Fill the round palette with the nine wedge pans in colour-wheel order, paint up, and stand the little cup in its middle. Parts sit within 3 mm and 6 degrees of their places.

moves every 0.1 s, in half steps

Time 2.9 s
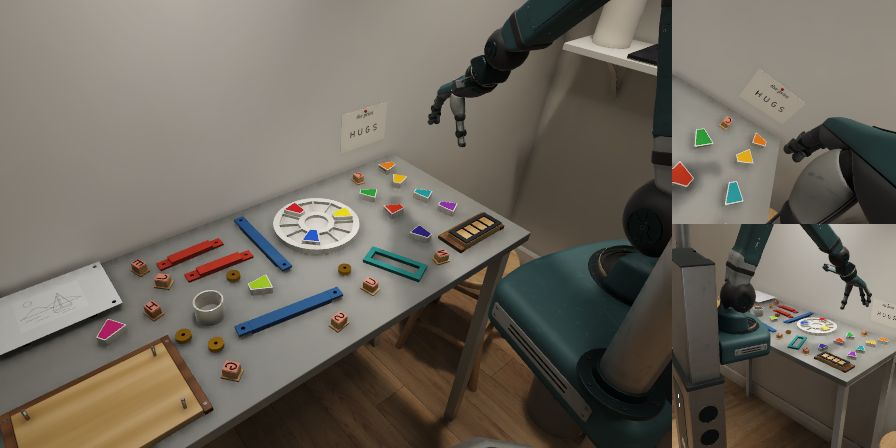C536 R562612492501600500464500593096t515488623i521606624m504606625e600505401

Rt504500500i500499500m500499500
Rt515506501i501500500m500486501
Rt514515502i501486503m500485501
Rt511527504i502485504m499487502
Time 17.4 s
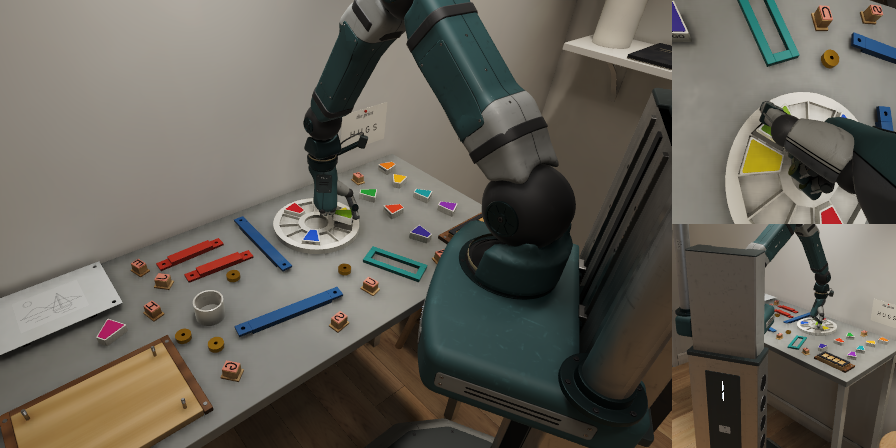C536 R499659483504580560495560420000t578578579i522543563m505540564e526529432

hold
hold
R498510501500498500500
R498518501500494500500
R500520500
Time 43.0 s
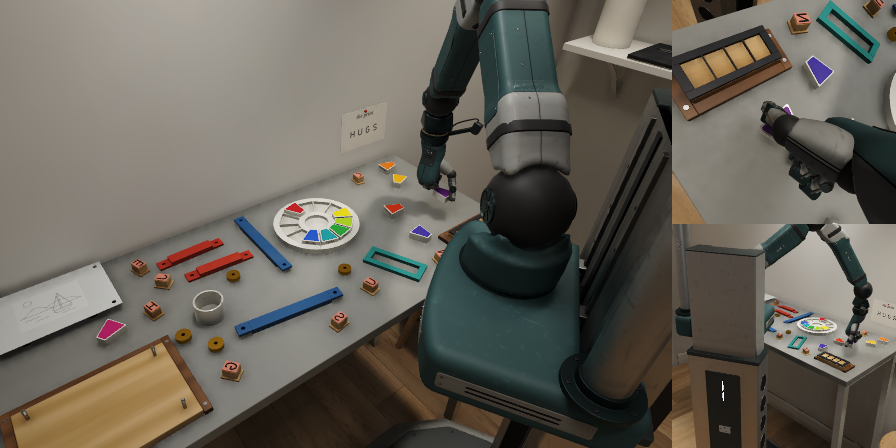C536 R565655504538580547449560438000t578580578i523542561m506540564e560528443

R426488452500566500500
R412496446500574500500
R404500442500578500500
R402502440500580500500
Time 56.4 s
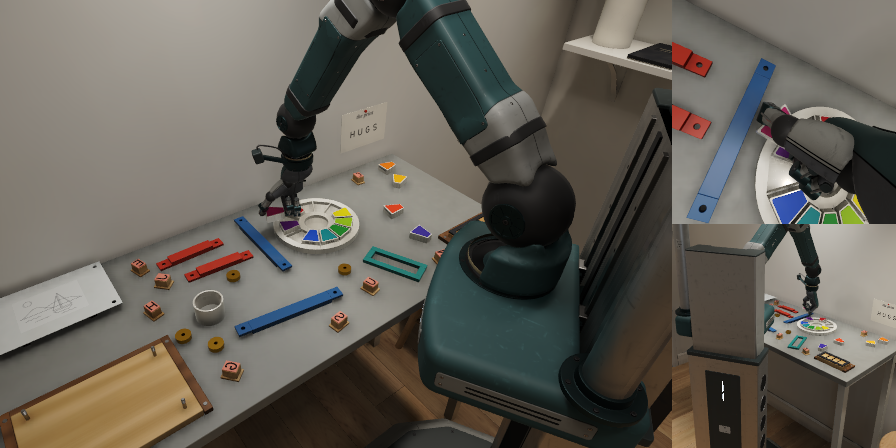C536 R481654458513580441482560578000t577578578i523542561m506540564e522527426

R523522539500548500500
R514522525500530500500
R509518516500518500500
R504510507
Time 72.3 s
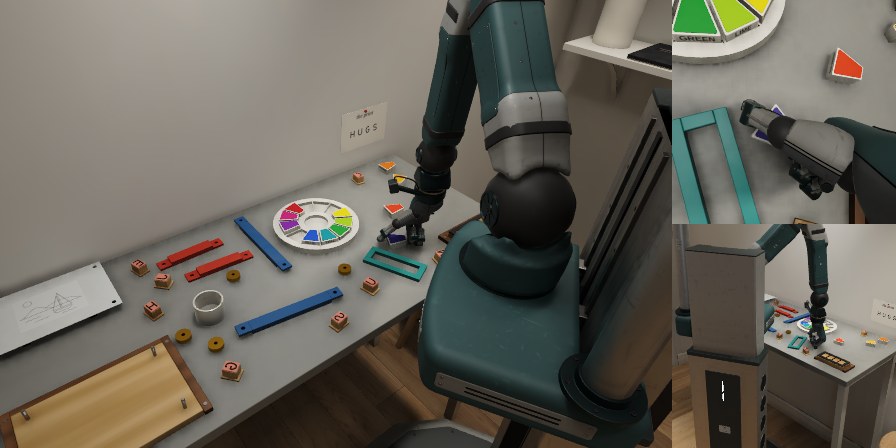C536 R547667450502580440497560580000t591563580i522542561m505540564e554523437

hold
Rt493507502
Rt493507501
Rt493507500
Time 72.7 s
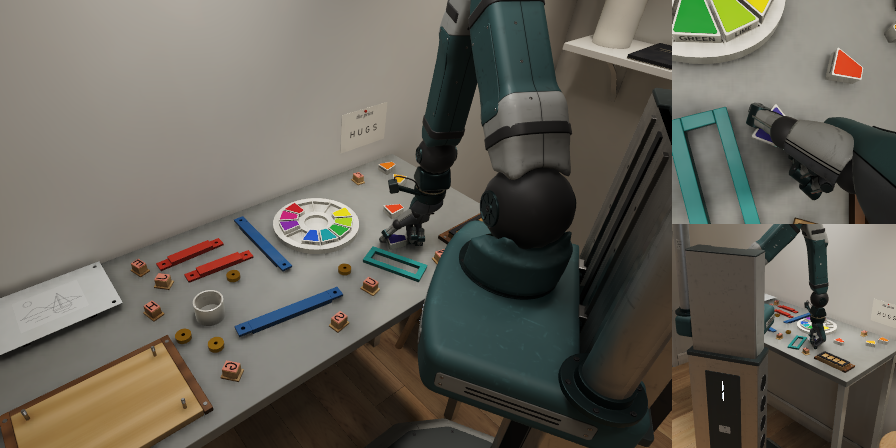C536 R547667450502580440497560580000t584570582i522542561m505540564e554523437

Rt493507500
Rt494507499
Rt494507499
Rt494507499
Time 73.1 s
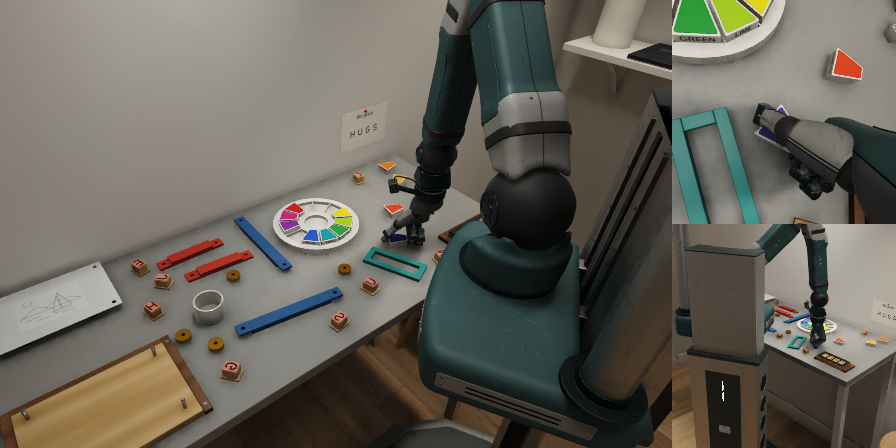C536 R547667450502580440497560580000t580576582i522542561m505540564e554522437

Rt494506500
hold
Rt497502500
R500498500
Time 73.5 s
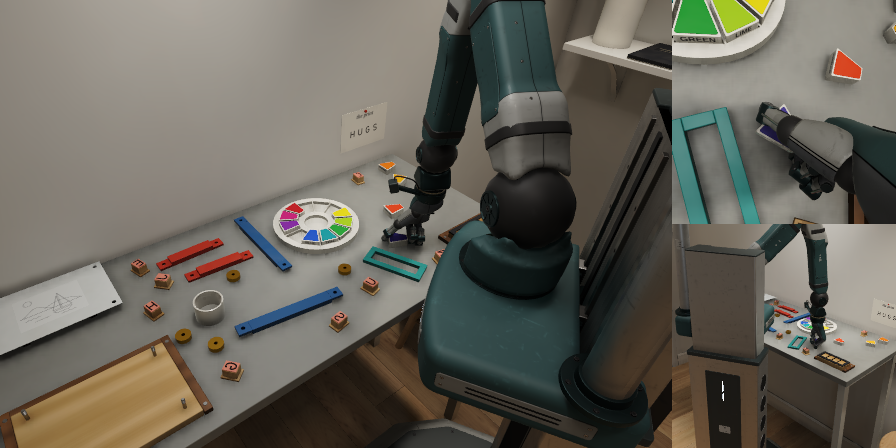C536 R547667450502580440497560580000t579579581i523542561m505540564e554522437

R500480500
R500458500500498500500
R490444501500492500500
R475442501500486500500
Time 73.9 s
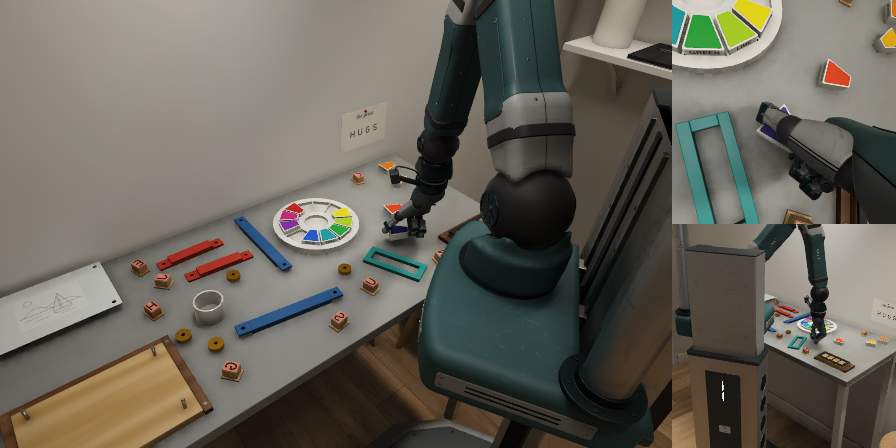C536 R546660450504580440495560580000t579579580i523542561m505540564e555517430

R452456508500472500500
R428474512498456501500
R405488517497444499500
R389496522500438500500
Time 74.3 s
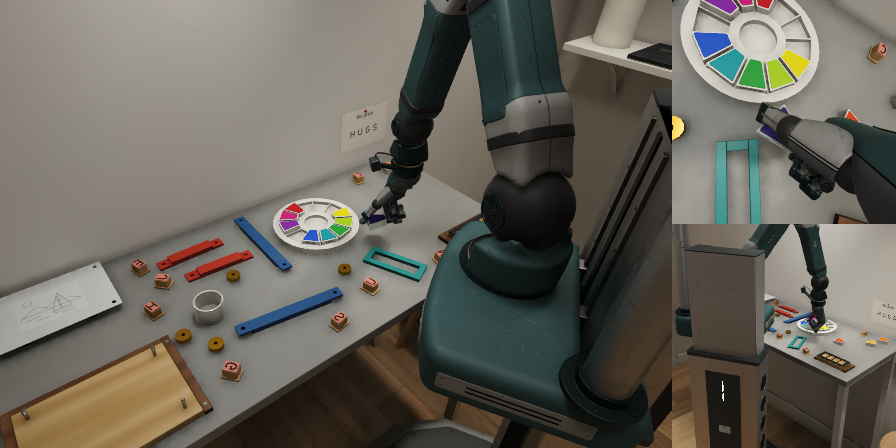C536 R533653452521580443473560575000t579579580i523542561m505540564e547515425

R382500526500438500500
R382502526500440500500
R389506526500446500500
R401508524501454502500
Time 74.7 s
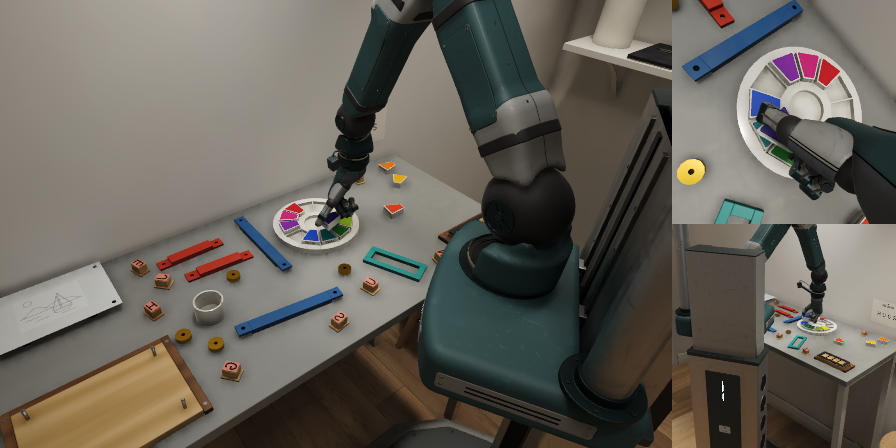C536 R510654458542580457444561557000t579579580i523542561m505540564e534521426

R419516521501464502500
R438522515501474502500
R459524511501484502500
R477520507501490502500
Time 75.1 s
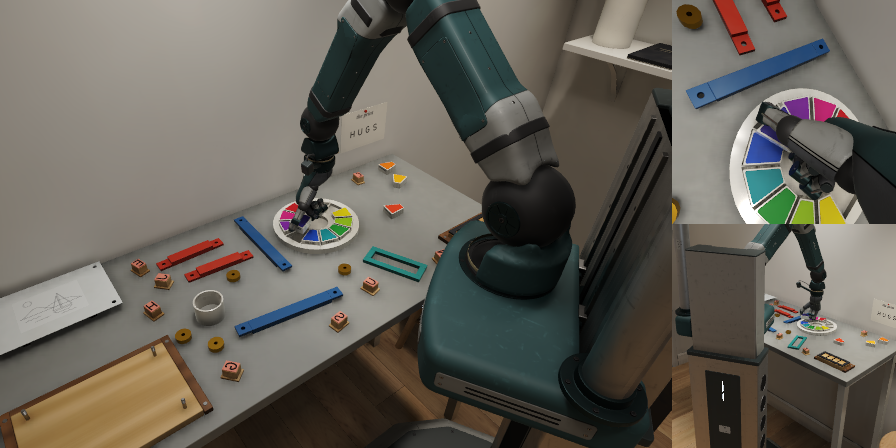C536 R497657462550580466434560544000t579579580i523542561m505540564e525527429

R490510503
R496504501
hold
hold
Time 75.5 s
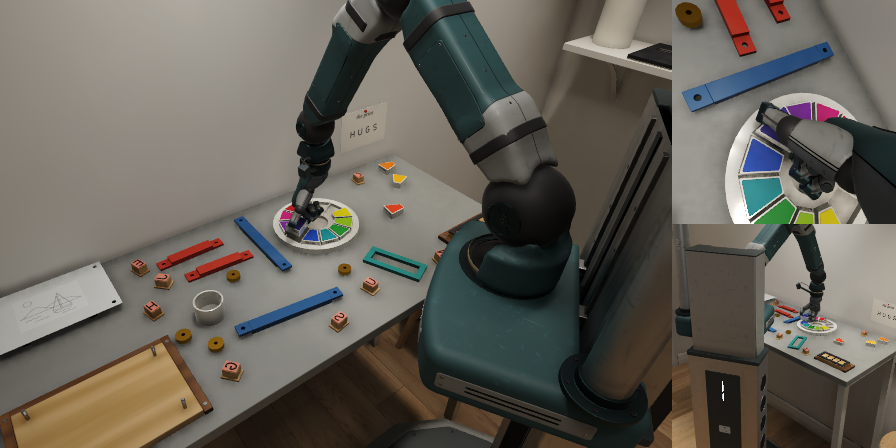C536 R496659462551580468433560543000t579579580i523542561m505540564e524528429

R500508500500502500500
R501514497500504500500
R500518500
R500516500
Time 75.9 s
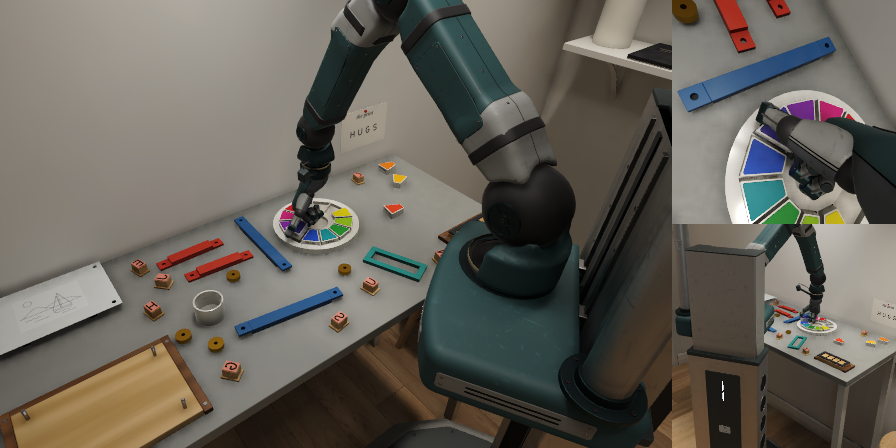C536 R496662462550580467433560544000t579579580i523542561m505540564e523530430

R500514500
R502512499
R500510500
R500508500
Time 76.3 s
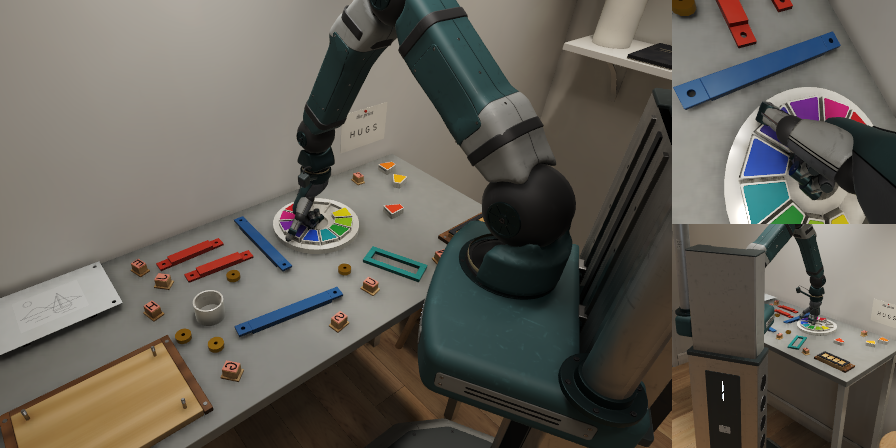C536 R496664462550580467433560544000t579579580i523542561m505540564e522532432

hold
Rt501500499
Rt503499498
Rt504498498
hold
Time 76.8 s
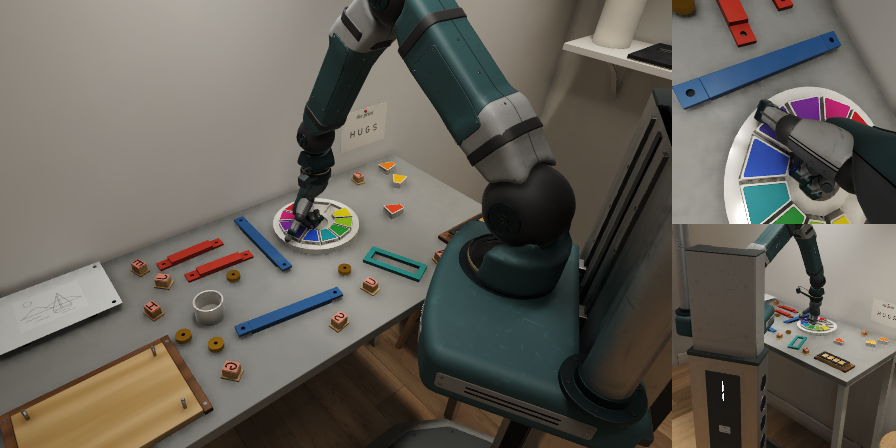C536 R496665462550580467433560544000t582578578i522542561m505540564e522532432

Rt501497501
Rt502496502
Rt502496502
Rt502496502
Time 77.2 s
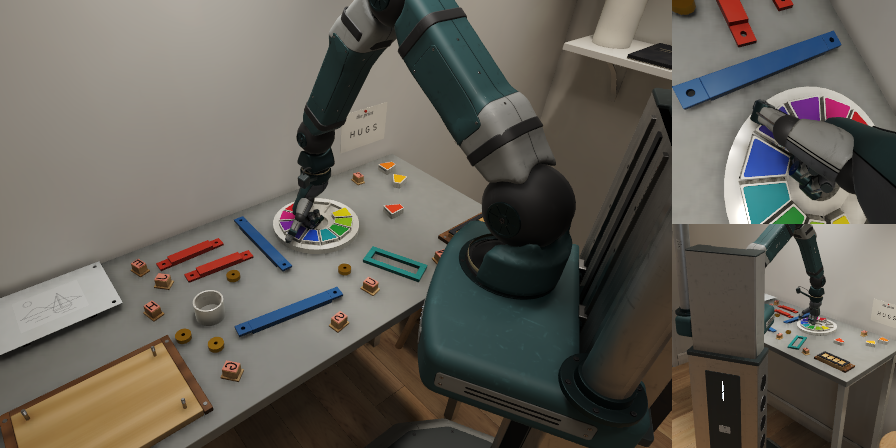C536 R496664462550580467433560544000t584573580i522542561m505540564e522532432

Rt502496501
Rt502496501
Rt502496500
Rt502497500
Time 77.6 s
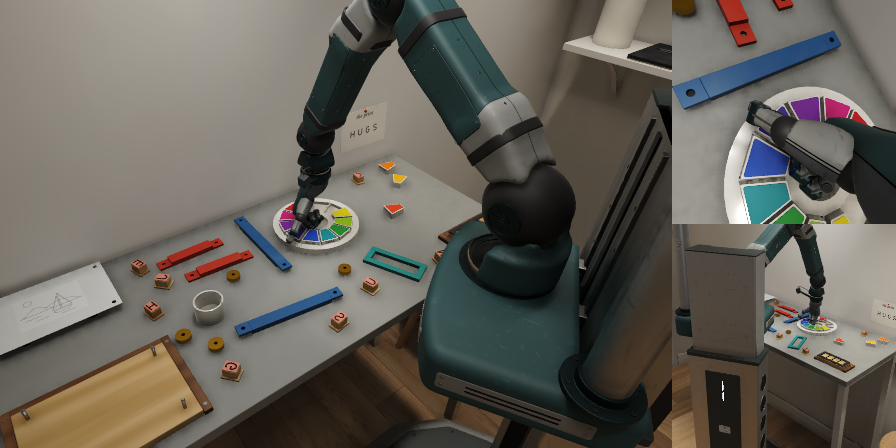C536 R496664462550580467433560544000t587569581i522542561m505540564e522532432

Rt503497500
Rt502497500
Rt502497500
Rt502497500
Rt502497499
Rt502497499
R500488500t502497499
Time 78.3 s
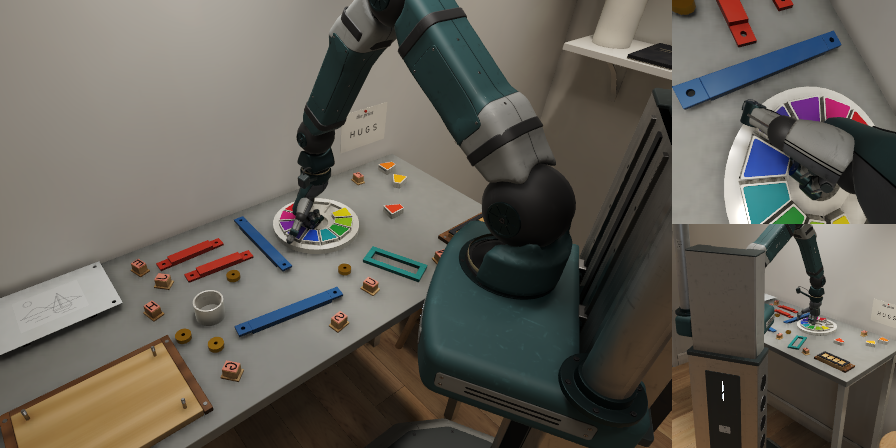C536 R496664462550580467433560544000t591564580i522542561m505540564e522532432

R500470500
R508458504500502500500t500499500
R519454509500506500500
R543462518500514500500
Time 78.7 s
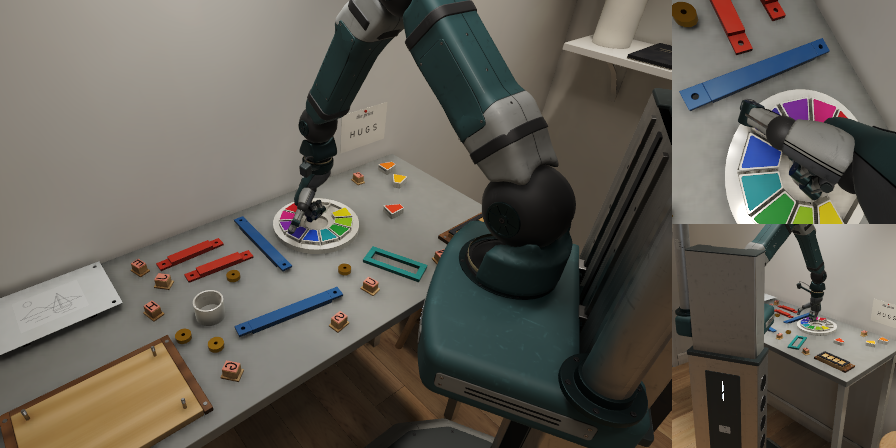C536 R497657463549580466434560546000t592562580i522542561m505540564e526527429

R570474529500522500500
R597488541500530500500
R614496551500536500500
R622500554498540501500
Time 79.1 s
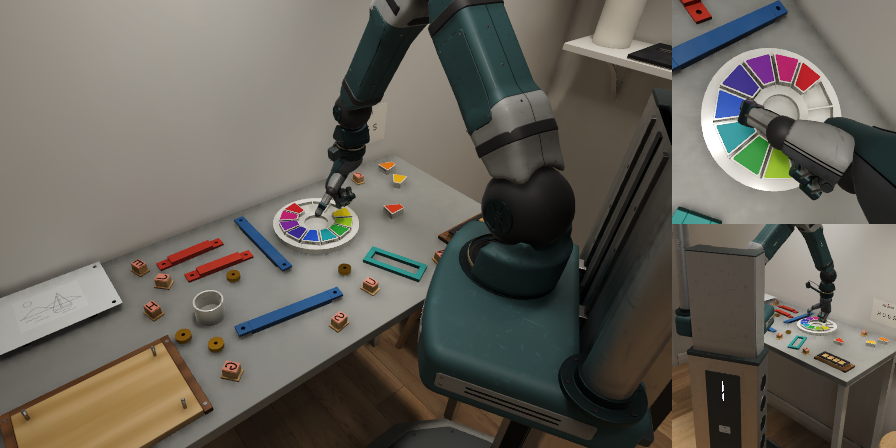C536 R515654470541580457445560558000t591561580i522542561m505540564e537523432

R624500556498542501500
R619502553500540500500
R608504550500536500500
R588508542500528500500
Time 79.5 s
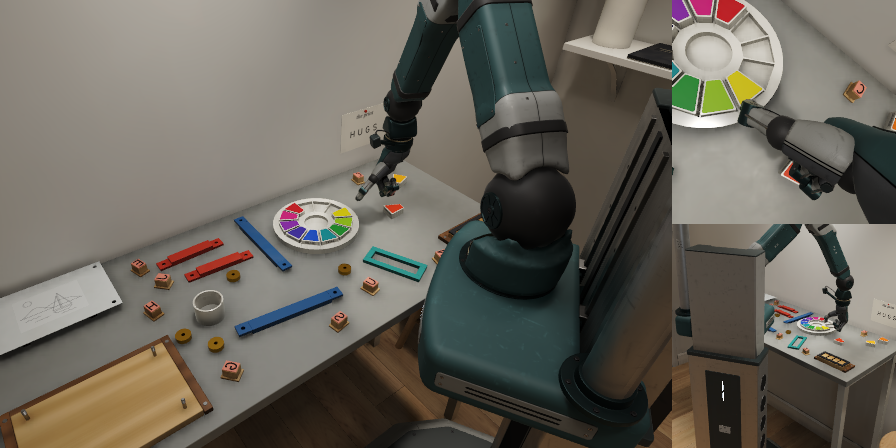C536 R536654479529580448461560570000t591561580i522542561m505540564e550524438

R569512533500522500500
R547514523500514500500
R529512514500508500500
R514508506
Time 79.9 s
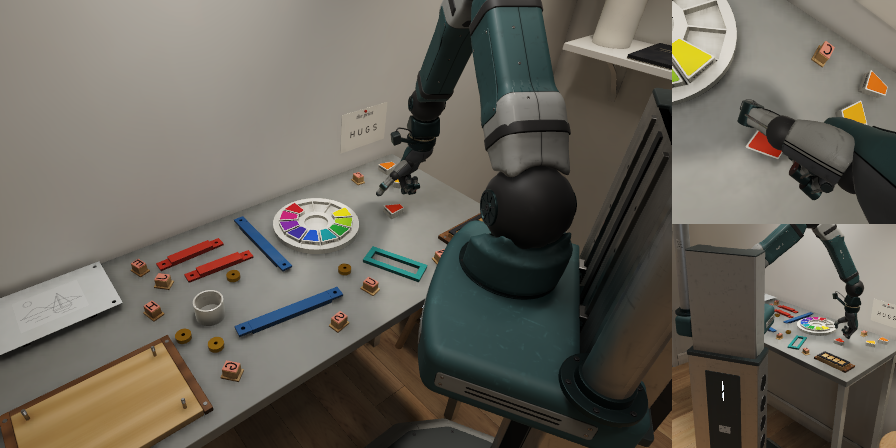C536 R549656485521580443472560575000t591561580i522542561m505540564e557527442

R505504503
hold
hold
R502516493
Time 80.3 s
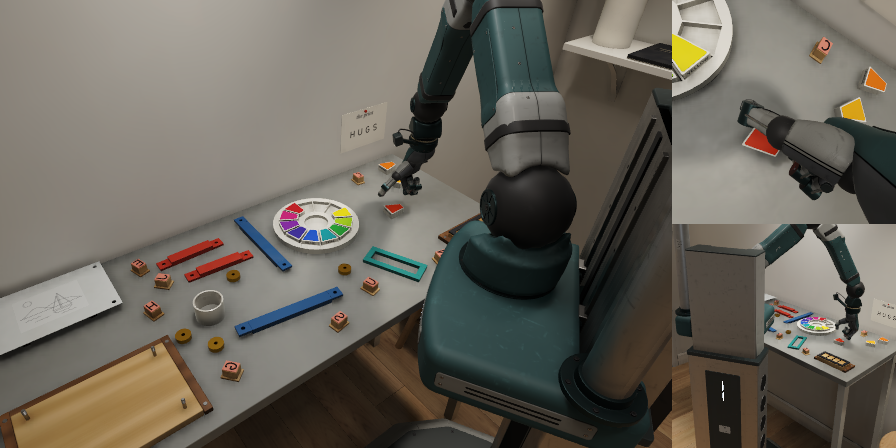C536 R550657486521580443472560575000t591561580i522542561m505540564e557527442

R505532484
R505540484
R503536491
R501528497
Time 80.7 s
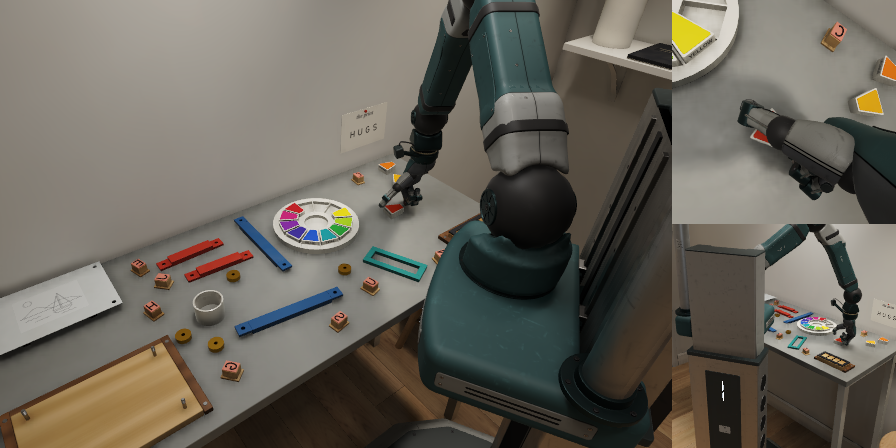C536 R551664483521580443472560575000t591561580i522542561m505540564e557531445

R500520500
R500512500
R500508500
hold
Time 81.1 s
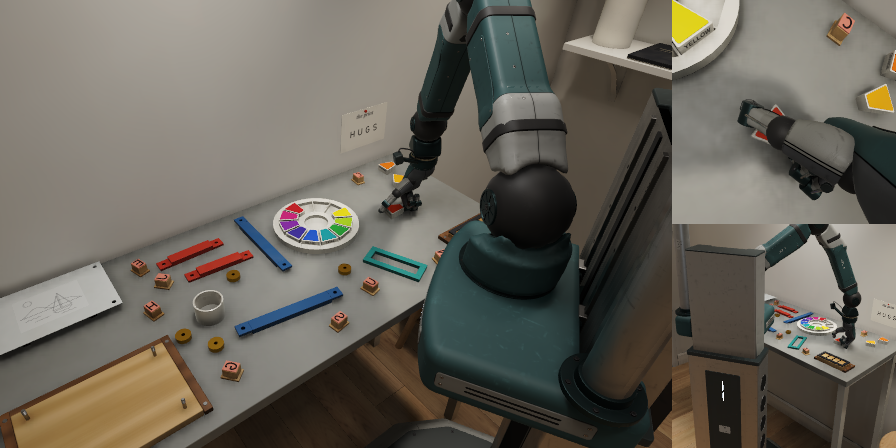C536 R551667483521580443472560575000t591561580i522542561m505540564e557533447

hold
Rm500500501
hold
Rt494506502
Rm500499501
Rt494507502
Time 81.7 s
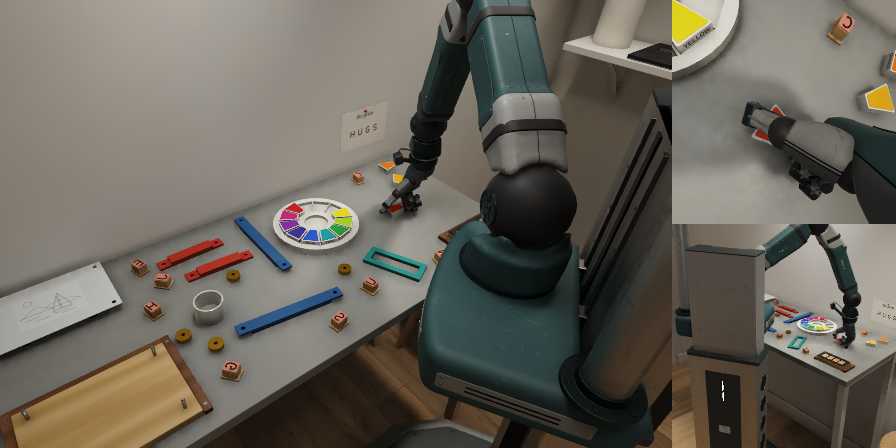C536 R551667483521580444472560575000t588565581i522542561m505540564e557533447

Rt494507501
Rt494507501m500501499
Rt493507501
Rt493506500m500501498
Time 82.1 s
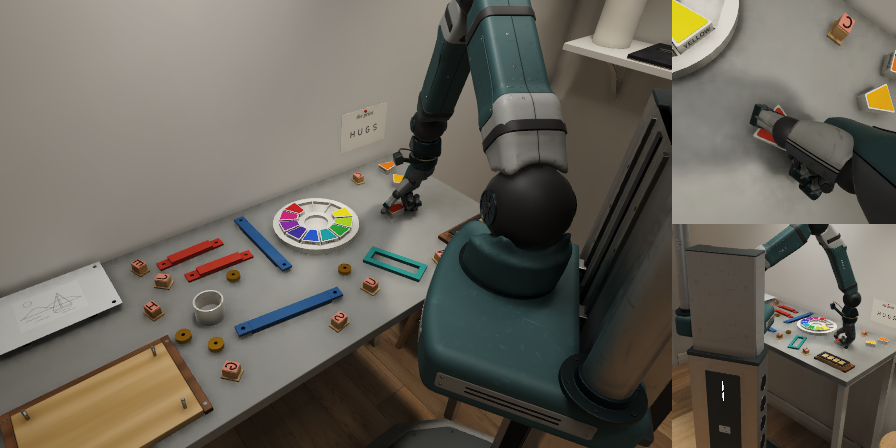C536 R551667483521580444472560575000t581574582i522542561m505540564e557533447

Rt494507499m500500499
Rt494507499
Rt493506500m500500501
Rt494506500
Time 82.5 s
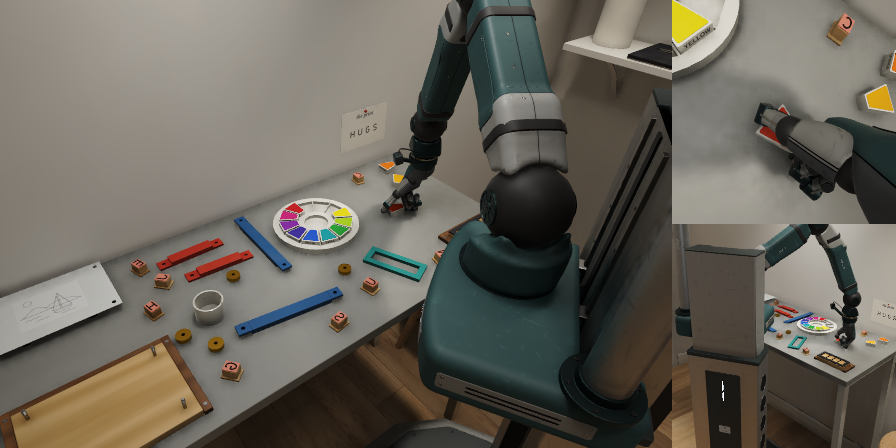C536 R551667483521580444472560575000t578578581i523542561m505540563e557533447

Rt495504500
Rt497503500
R500498500
R500480500
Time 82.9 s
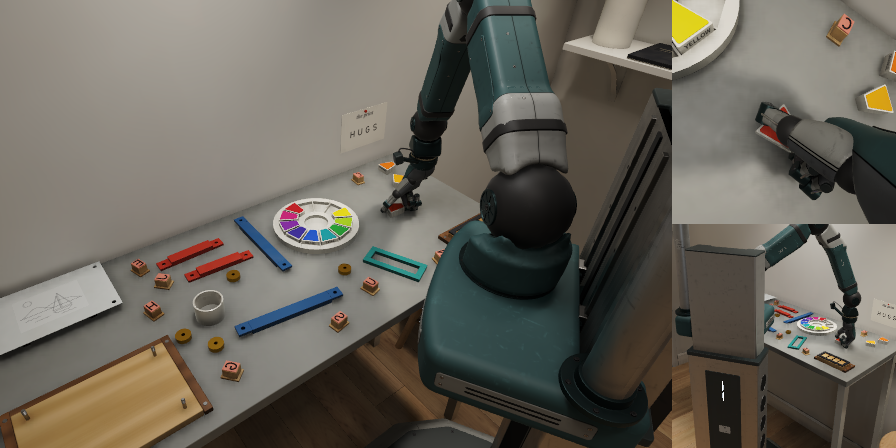C536 R551667483521580444472560575000t579579580i523542561m505540564e557532447

R497458499500502500500
R491444497500506500500
R477444494500514500500
R453458491500526500500
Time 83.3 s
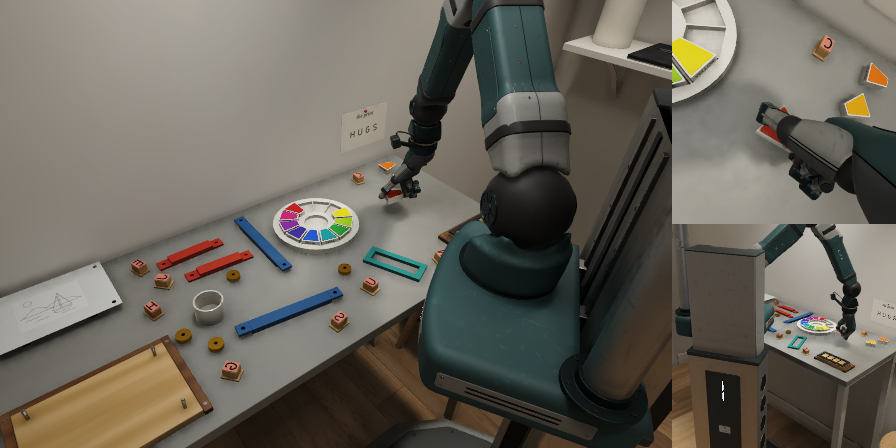C536 R549657483518580443475560576000t579579580i523542561m505540564e556526441

R431474488500540500500
R409486484500552500500
R396496482498560501500
R392500483500564500500
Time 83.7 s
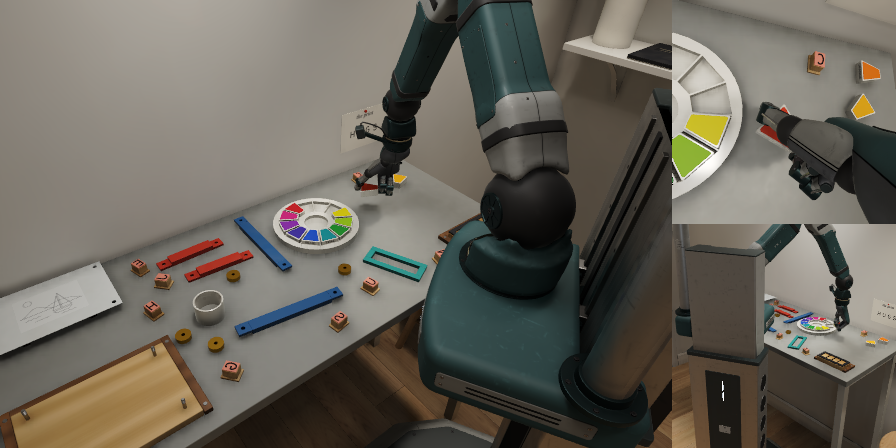C536 R528654479495580440507560580000t578579580i523542561m505540564e549523437

R390500484500564500500
R393500485500564500500
R393500487500566500500
R396500488500568500500
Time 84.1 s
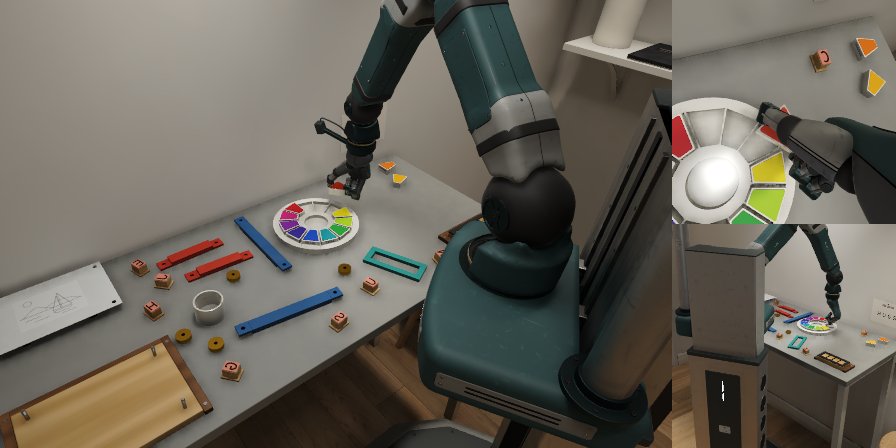C536 R508654477472580447538560570000t578579580i523542561m505540564e538524434

R398500488500566500500
R407502489500562500500
R418506492500556500500
R436514495501546502500
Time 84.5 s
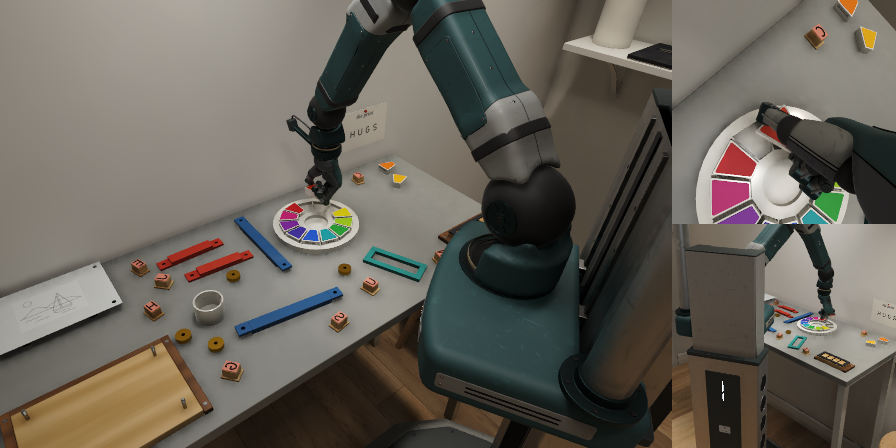C536 R485655475451580466566560545000t578579580i523542561m505540564e529527431

R451520496503534501500
R468522497500522500500
R481518500500514500500
R493512498
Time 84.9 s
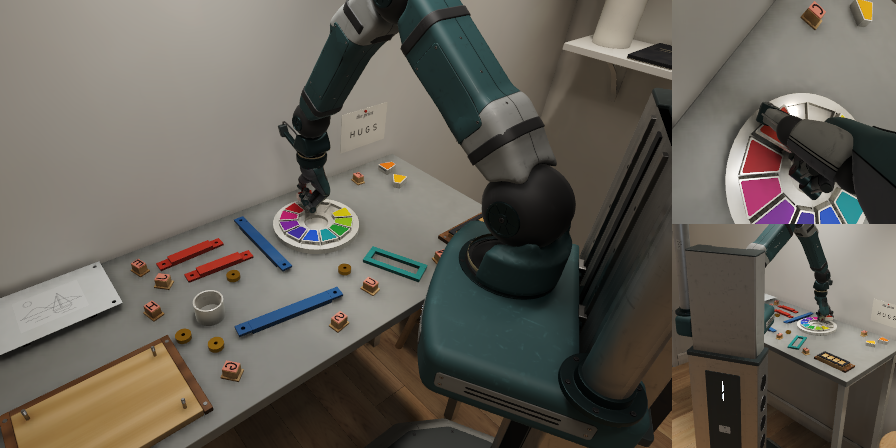C536 R479659475446580474572560534000t578579580i523542561m505540564e523531432

hold
hold
hold
R500508500
R500514500500498500500
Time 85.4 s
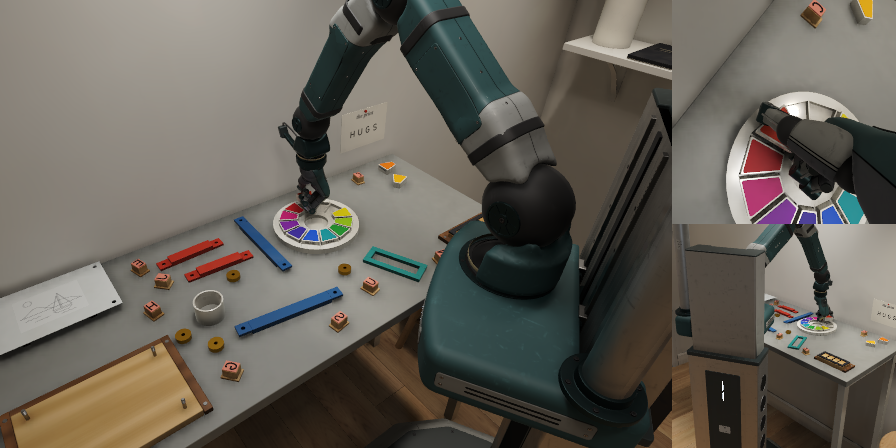C536 R479659475446580474572560535000t578579580i523542561m505540564e523531432

R500518500
R503516501
R502514499
R500512500
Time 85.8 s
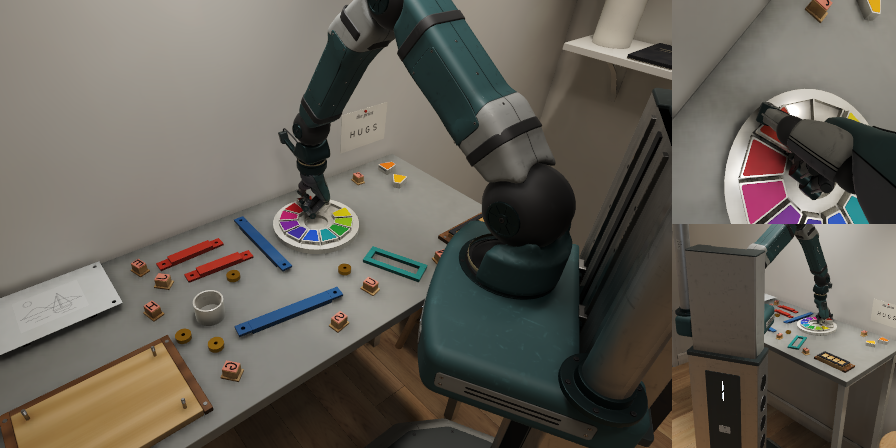C536 R479663475446580473572560535000t578579580i523542561m505540564e522533433

R500510500
R500508500
Rt501499499
Rt503498498
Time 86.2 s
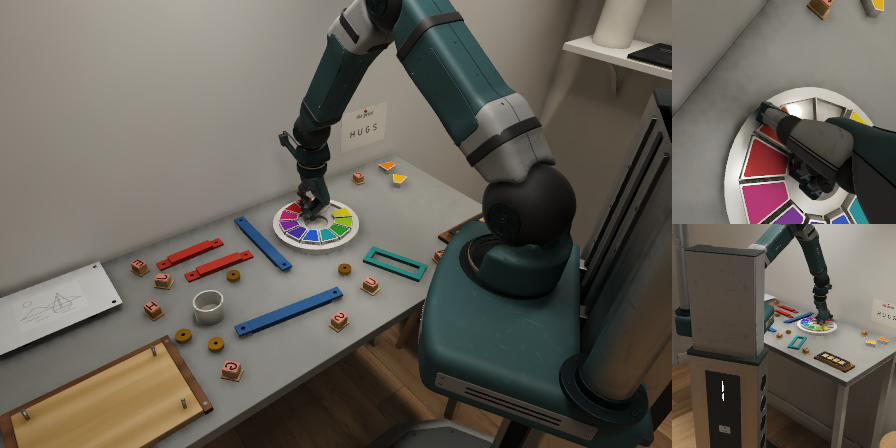C536 R479664475446580474571560536000t579579580i523542561m505540564e522534434

Rt504498498
Rt503498498
R500500500t499500500
Rt497502501
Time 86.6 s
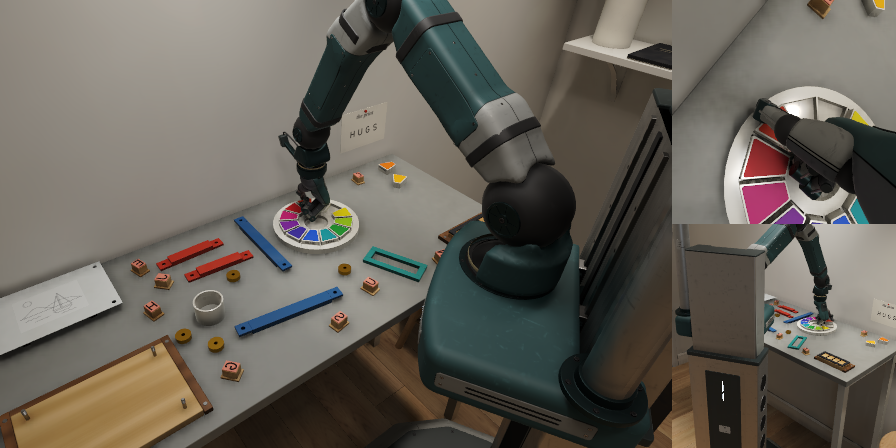C536 R479665475446580474572560535000t583577578i522542561m505540564e521535434

Rt502496503
Rt502496502
Rt502496502
Rt502496501
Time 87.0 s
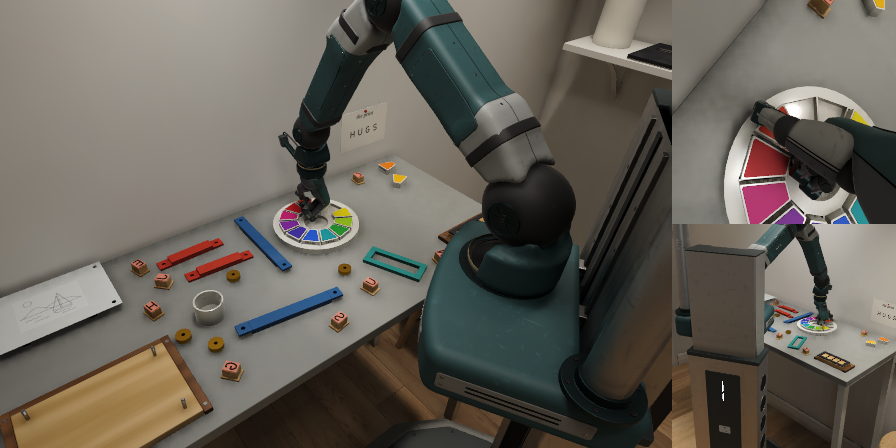C536 R479665475446580473572560535000t583574580i522542561m505540564e521535434

Rt502496501
Rt502497500
Rt503497500
Rt503497500
Rt503497500
Rt503497500
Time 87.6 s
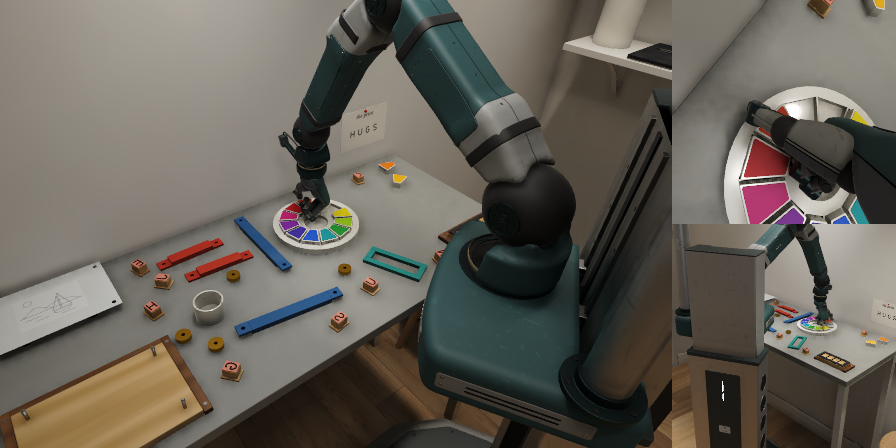C536 R479665475446580473572560535000t588567581i522542561m505540564e521535434

Rt503497500
Rt503497500
Rt502497500
R500494500t502497500
R500478500t502497500
R503462501t502497499
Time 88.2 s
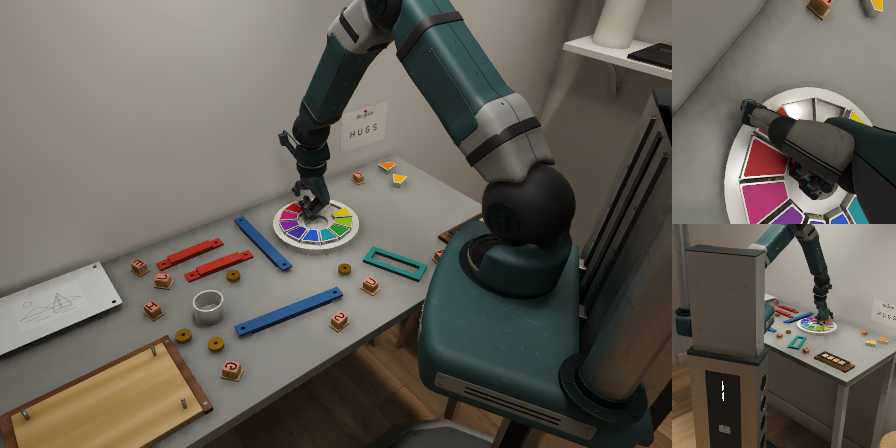C536 R479663475446580473572560535000t592563581i522542561m505540564e522533433

R509454508500494500500t502497499
R516458518500488500500
R532470534500478500500t500499500
R548482548500468500500
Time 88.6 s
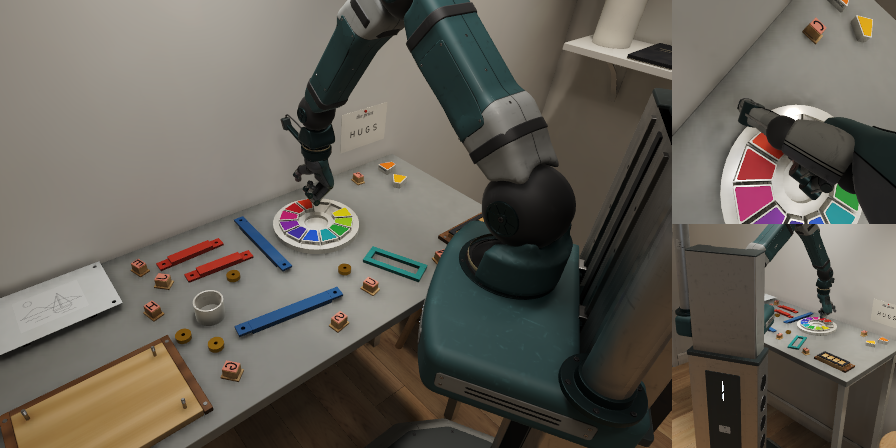C536 R483655478448580469568560541000t594560580i522542561m505540564e526529432

R561490563500458500500t499501500
R570498570500452500500
R575502573500450500500
R577502572500448500500
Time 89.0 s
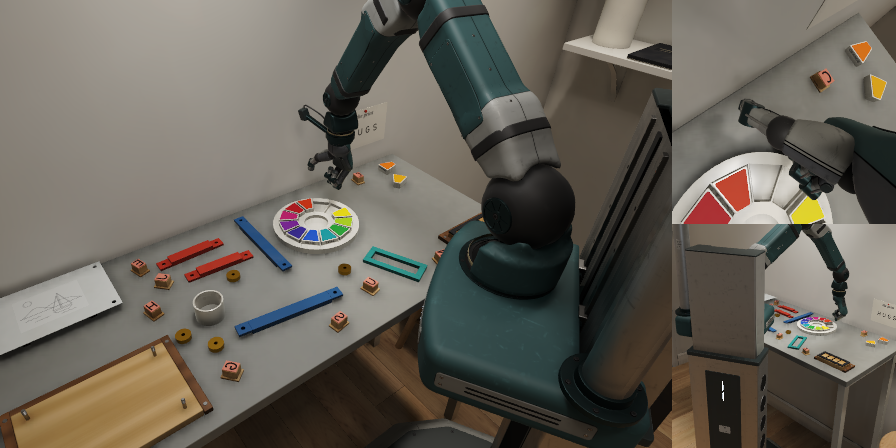C536 R497654492461580454552560561000t593561580i522542561m505540564e534532440

R577500572500448500500
R579500574500446500500
R582500575500444500500
R582500575500444500500
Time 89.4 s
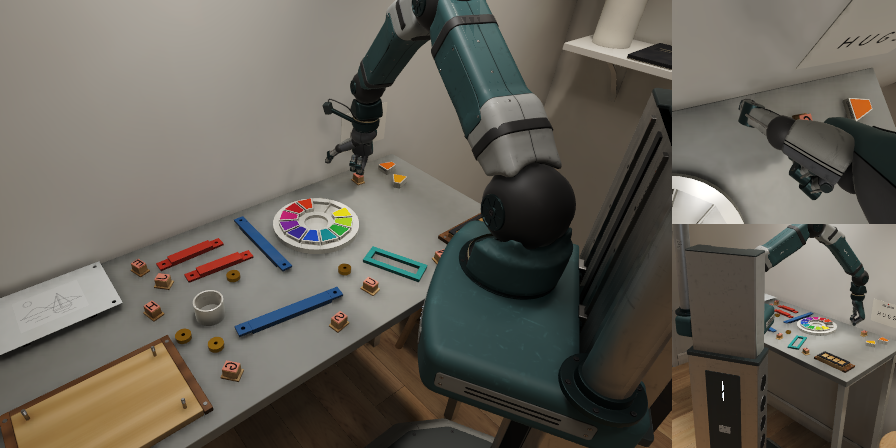C536 R515654506481580443525560576000t593561580i522542561m505540564e542538448

R582500575500444500500
R582500577502444499500
R583500579502442499500
R582500577500442500500
